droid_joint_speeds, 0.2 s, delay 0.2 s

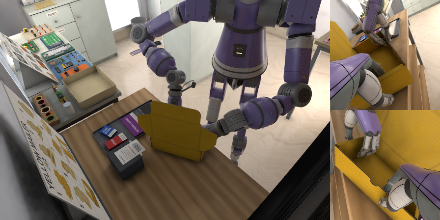R joints 28 66 -58 127 11 -54 64, 334 -212 51, -1 0 -100, 99 17 -1, 0, tips 15 39 124, 21 52 125, 5 50 124, -12 46 120. L joints 46 14 -51 85 59 -70 -47, 398 -59 44, 0 0 -100, 1 100 0, 29, tips 15 -25 124, 21 -68 125, 4 -69 125, -13 -70 121. Torso joints 512. Base. Camera 1012 45 883, -64 -30 -71, -35 93 -8

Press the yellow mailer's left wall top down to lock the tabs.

[0.00, 0.00, 0.00, 0.00, 0.00, 0.00, 0.00, 1.00, 0.000, 0.000, 0.000, 0.000, 0.000, 0.000, 0.000, 0.000, 0.000, 0.000, 0.000, 0.000, 0.08, 0.09, 0.15, 0.28, 0.22, -0.17, 0.08, 0.69, 0.000, 0.000, 0.000, 0.000, 0.000, 0.000, 0.000, 0.000, 0.000, 0.000, 0.000, 0.000, 0.000, 0.000, 0.000, 0.00]
